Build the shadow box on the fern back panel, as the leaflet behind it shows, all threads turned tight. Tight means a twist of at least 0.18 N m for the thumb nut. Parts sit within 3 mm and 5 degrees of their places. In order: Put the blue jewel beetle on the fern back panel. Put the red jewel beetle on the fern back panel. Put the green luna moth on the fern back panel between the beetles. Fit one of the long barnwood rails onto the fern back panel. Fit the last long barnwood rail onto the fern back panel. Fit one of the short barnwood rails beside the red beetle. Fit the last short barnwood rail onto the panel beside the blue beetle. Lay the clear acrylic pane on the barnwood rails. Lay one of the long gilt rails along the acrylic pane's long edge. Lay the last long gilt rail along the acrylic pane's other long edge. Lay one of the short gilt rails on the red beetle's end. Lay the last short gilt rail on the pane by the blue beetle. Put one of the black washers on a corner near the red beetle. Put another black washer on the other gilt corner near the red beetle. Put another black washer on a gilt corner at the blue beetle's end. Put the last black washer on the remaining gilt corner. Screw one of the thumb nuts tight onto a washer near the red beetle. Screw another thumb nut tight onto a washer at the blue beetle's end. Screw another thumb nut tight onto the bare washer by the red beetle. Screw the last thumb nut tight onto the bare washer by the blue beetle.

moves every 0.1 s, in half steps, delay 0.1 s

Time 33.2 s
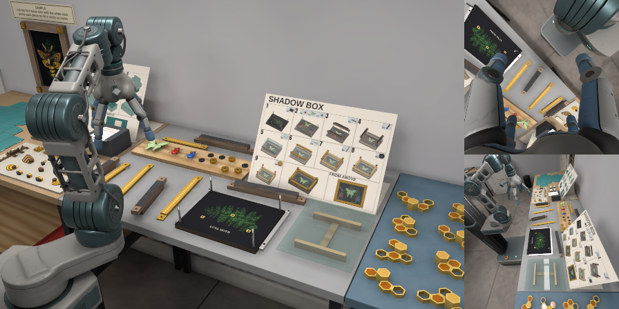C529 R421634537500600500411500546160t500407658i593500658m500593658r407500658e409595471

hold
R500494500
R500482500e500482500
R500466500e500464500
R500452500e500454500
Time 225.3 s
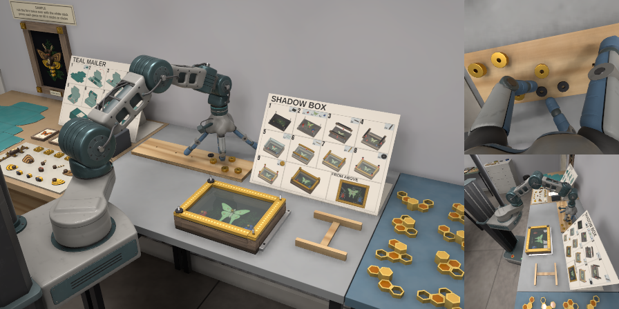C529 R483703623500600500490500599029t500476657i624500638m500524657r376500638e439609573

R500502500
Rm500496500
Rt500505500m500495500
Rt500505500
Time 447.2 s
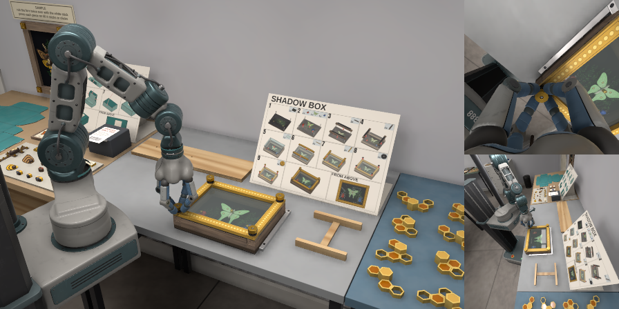C529 R454691528499600493588497453017t500482656i518500656m500519656r481500657e403576528

R502480505490500503500
hold
hold
hold
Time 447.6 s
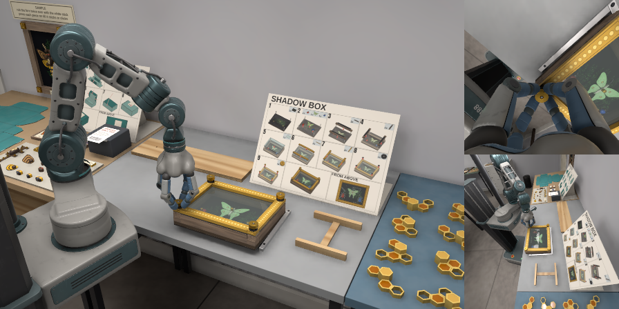C529 R455688529498599488588496453017t500483656i518500656m500519656r481500657e403576530

R504476510487502506500
R511454522475502514500
R517444533469500518500
R518444535467500517500
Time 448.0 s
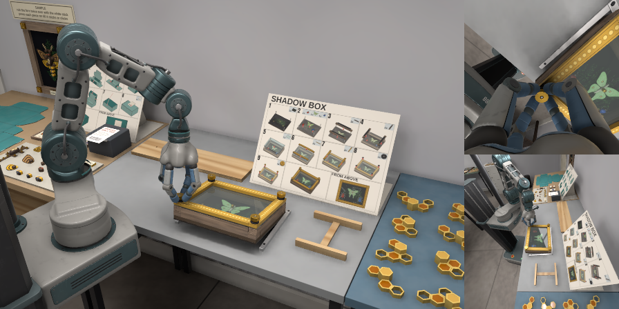C529 R456683532492597477588496453017t500483656i518500657m500519656r481500657e405576533

R515456532473500513500
R509470525481502510500
R506482513489502506500
R503490508494500504500
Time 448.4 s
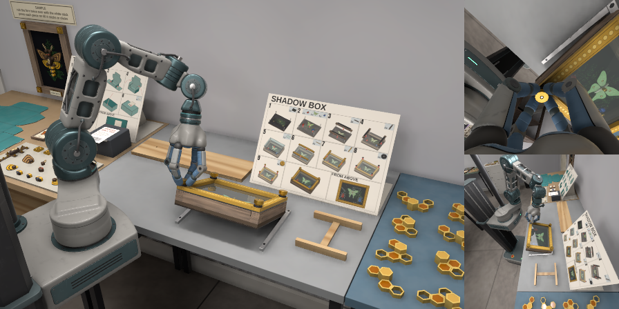C529 R459675537483591461588497454017t500483655i518500657m500519656r481500657e413580542

hold
hold
hold
R497502492503500497500t500521487i464501474m500464474r537501474
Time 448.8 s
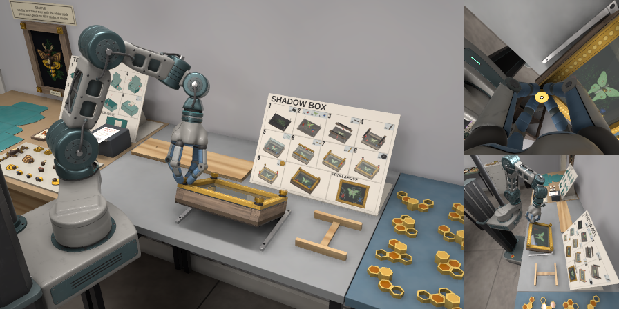C529 R459674538482590460589497454017t500483656i518500657m500519656r481500657e416580544

R491510485509500493500i464501474r537501474
R487518478515502491500i464501474r537501474
R486522475519502490500i464501474r537501474
R487526478519500490500i464501474r537501474
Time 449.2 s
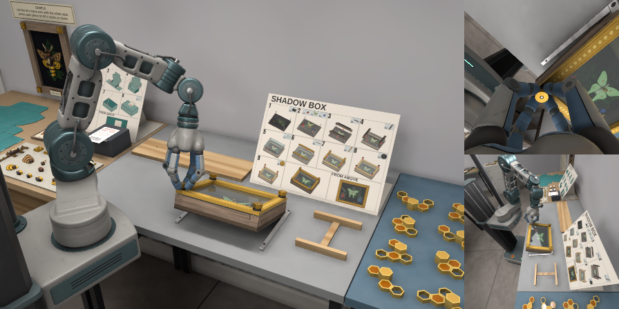C529 R458678535486593467588497453017t500482656i518500656m500519656r481500657e411579540

R490522483517500490500i464501474r537501474
R492514488511500494500i464501474r537501474
R496506494506500496500i464501474r537501474
Ri464501474r537501474
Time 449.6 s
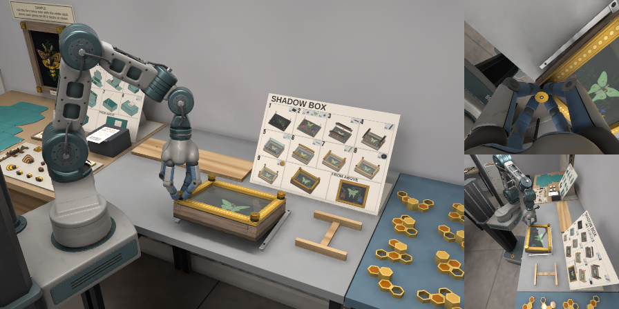C529 R456683532492597477588497453017t500482656i518500656m500519656r481500657e406577534

Rt500521488i464502475r537502475
R500496500i464502475r537502475
Ri464502475r537502475
Ri464502474r537502474
R499498497501502498500i464502475r537502474
R498502495503502497500i464502475r537502474
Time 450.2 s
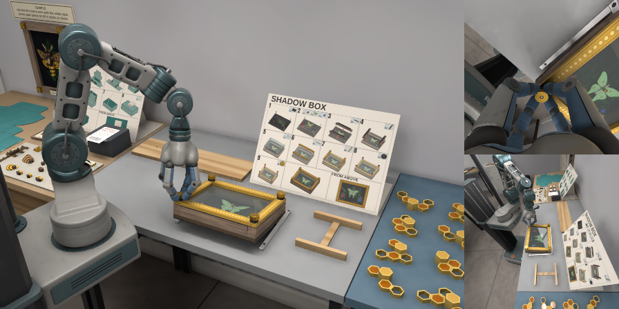C529 R456684532493597478588496453017t500482656i518500657m500519656r481500657e405577533

Ri464502475r537502474
Ri464502475r537502474
Ri464502475r537502474
Ri464502475r537502474
R501496498500500500500i464502475r537502474
R499500497503500499500i464502475r537502474
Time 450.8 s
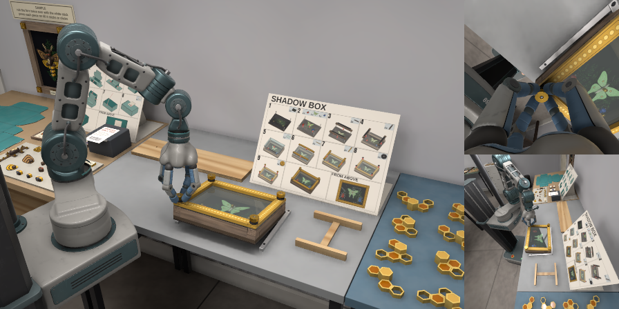C529 R455684531493598480588496453018t500482656i518500657m500519656r481500657e405576533

R497502497503500497500i464502475m499464474r537502474
R499500497i464502475m499464474r537502474
Ri464502475m499464474r537502474
Ri464502475m499464474r537502474
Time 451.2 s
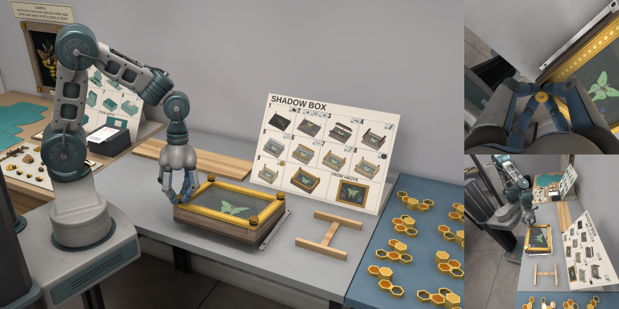C529 R455685531494598481588496453017t500482656i518500657m500519656r481500657e404576532

Ri464502475m499464474r537502474
R500496500i464502475m499464474r537502474
R499500497503500499500i464502475m499464474r537502474
R498504495505500498500i464502475m499464474r537502474
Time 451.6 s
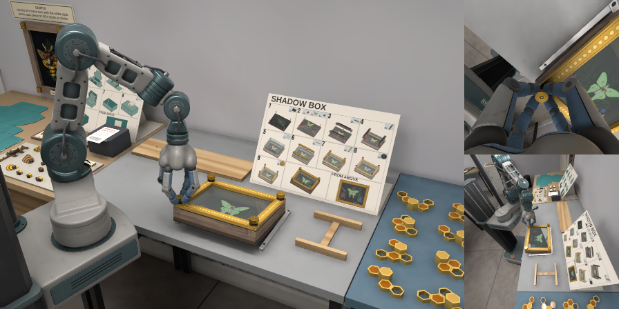C529 R455685531494598481588496453017t500482656i518500657m500519656r481500657e404576532

R496506494506502496500i464502475m499464474r537502474
R496508494506502496500i464502475m499464474r537502474
R496508494506500496500i464502475m499464474r537502474
R497506492506500496500i464502475m499464474r537502474
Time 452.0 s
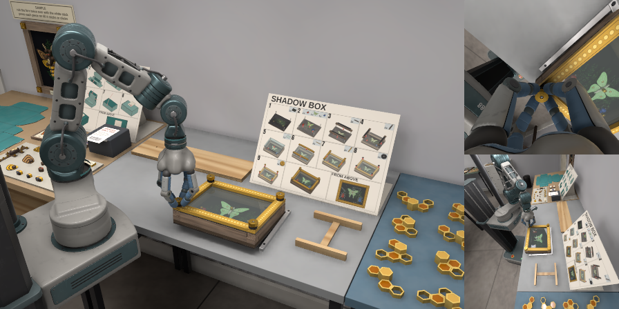C529 R455688530496599486588496452018t500482656i518500657m500519656r481500657e403576531

R498506495506500496500i464502475m499464474r537502474
R498506495506500496500i464502475m499464474r537502474
R498506495505500498500t500520488i464502475m499464474r537502474
R498504495505500498500i464502475m499464474r537502474
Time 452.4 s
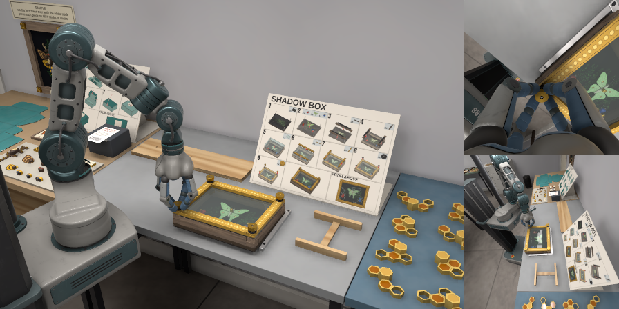C529 R454690529499600490588496452017t500482656i518500657m500519656r481500657e402576529

R499504497505500498500i464502475m499464474r537502474
R499502497507502499500i464502474m499464473r537502473
R499500497507502499500i464502474m499464473r537502473
R499500497506500500500i464502474m499464473r537502473
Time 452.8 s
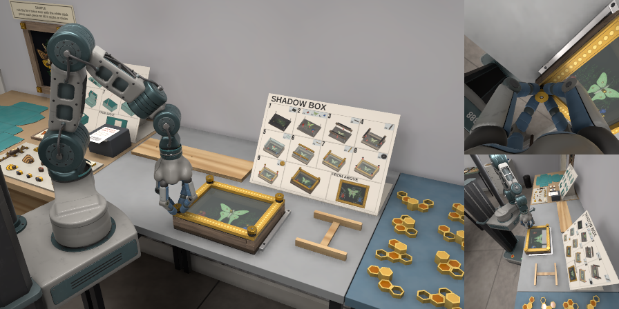C529 R454692528501600495588497452018t500482656i518500657m500519656r481500657e403575528

R501498498504500500500i464503475m499464474r537502473
Ri464503474r537503473
Ri464503475m499464474r537502474
R500496500i464503474r537503473
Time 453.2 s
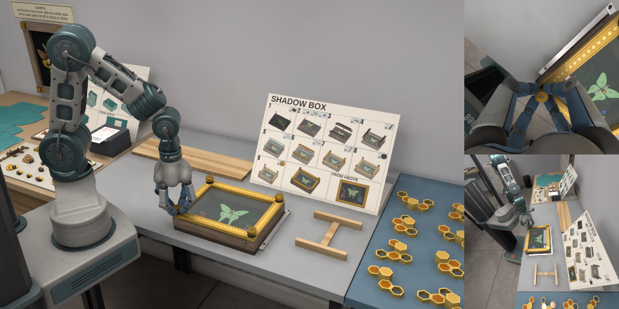C529 R454692528501600498588499452018t500482656i518500657m500519656r481500657e403575528

Ri464503474m499464473r537503473
Ri464503474m499464473r537503473
Ri464503474m499464473r537503473
Ri464503474m499464473r537503473
Ri464503474m499464473r537503473
Ri464503474m499464473r537503473
Ri464503474m499464473r537503473
Ri464503474m499464473r537503473
Ri464503474m499464473r537503473
Ri464503474m499464473r537503473
Ri464503475m499464473r537503473
Ri464503475m499464473r537503473
Ri464503475m499464473r537503473
Ri464503475m499464473r537503473
Ri464503474m499463473r537503473
Ri464503474m499463473r537503473
Ri464503475m499463473r537503473
Ri464503475m499463473r537503473
Ri464503475m499463473r537503473
Ri464503475m499463473r537503473
Ri464503475m499463473r537503473
Ri464503475m499463473r537503473
Ri464503475m499463473r537503473
Rt500520489i464503475m499463473r538503473
Ri464503475m499463473r538503473
Ri464503475m499463473r538503473
Ri464503475m499463473r537503473
Ri464503475m499463473r538503473
Ri464503475m499463473r538503473
Ri464503475m499463473r538503473
Ri464503475m499463473r538503473
Ri464503475m499463473r538503473
Ri464503475m499463473r538503473
Ri464503474m499463473r538503472
Ri464503474m499463473r538503472
Ri464503475m499463473r538503473
Ri464503475m499463473r538503473
Ri464503475m499463473r538503473
Ri464503475m499463473r538503473
Ri464503475m499463473r538503473
Ri464503475m499463473r538503473
Ri464503475m499463473r538503473
Ri464503475m499463473r538503473
Ri464503475m499463473r538503473
Ri464503475m499463473r538503473
Ri464503475m499463473r538503473
Ri464503475m499463473r538503473
Ri464503475m499463473r538503473
Ri464503475m499463473r538503473
Ri464503475m499463473r538503473
Ri464503475m499463473r538503473
Ri464503475m499463473r538503473
Ri464503475m499463473r538503473
Ri464503475m499463473r538503473
Ri464503475m499463473r538503473
Ri464503475m499463473r538503473
Ri464503475m499463473r538503473
Ri464503475m499463473r538503473
Ri464503475m499463473r538503473
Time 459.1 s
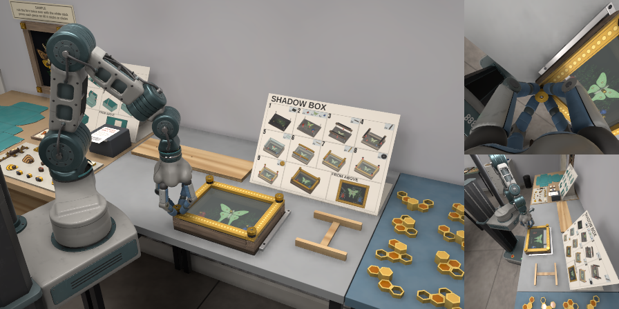C529 R454692528501600498588498452018t500482656i518500657m500519656r481500657e403575528

Ri464503475m499463473r538503472
Ri464503475m499463473r538503472
Ri464503475m499463473r538503472
Ri464503475m499463473r538503473
Ri464503475m499463473r538503473
Ri464503475m499463473r538503472
R500500500t500517491i469503480m499468478r533503478
Rt500507496i486501493m500485492r515501492
Rt500499500i501500500m500501500r499500500
Rt500497500i503500500m500503500r497500500
Rt500496500i505500500m500504500r496500500
Rt500485501i516500500m500515500r485500500
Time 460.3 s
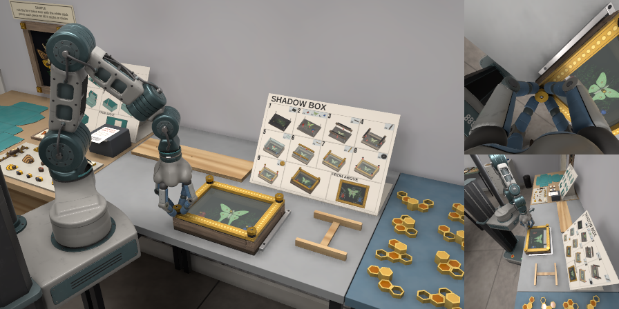C529 R454692528501600498588498452023t500479656i521500657m500522657r479500657e403575528

Rt500476501i525500500m500523501r475500500
Rt500480501i520500500m500520501r480500500
Rt500489500i515500500
Ri506500500
